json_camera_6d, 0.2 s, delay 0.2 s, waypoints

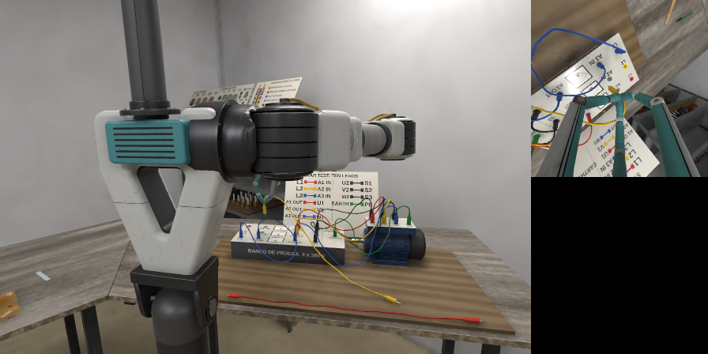R -3 91 1196, -19 78 60, -22 -63 74, 0, tips 0 -2 199, 4 4 201, -5 4 201. Base. Camera 1461, -3 -98 -21
{"arm": {"position": [-0.003, 0.091, 1.196], "rotation": [-0.958, -0.009, -0.287, -0.218, -0.631, 0.745], "gripper": 0.000, "thumb": [0.000, -0.002, 0.199], "index": [0.004, 0.004, 0.201], "middle": [-0.005, 0.004, 0.201]}, "base": [0.000, 0.000, 0.000]}

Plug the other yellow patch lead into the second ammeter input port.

{"arm": {"position": [-0.013, 0.137, 1.233], "rotation": [-0.909, 0.130, -0.396, -0.375, -0.669, 0.641], "gripper": 0.061, "thumb": [0.000, 0.028, 0.184], "index": [-0.036, -0.021, 0.175], "middle": [0.034, -0.020, 0.176]}, "base": [0.000, -0.001, 0.000]}
